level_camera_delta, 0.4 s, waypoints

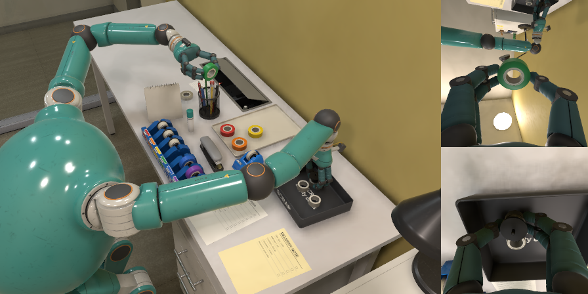R 298 961 892, 1 100 -1, 39 -1 -92, 28, tips 0 -24 145, 12 22 146, -12 21 146. L -40 688 1103, 63 11 -77, 77 2 63, 46, tips 0 32 145, 12 -32 146, -12 -31 147. Base. Camera 985, 0 68 74, 100 0 0

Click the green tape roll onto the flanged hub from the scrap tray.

R500500500500500500513t500493500i500508500m500509500 L500500500500500500485t500484496i500514497m500513497 B500500500
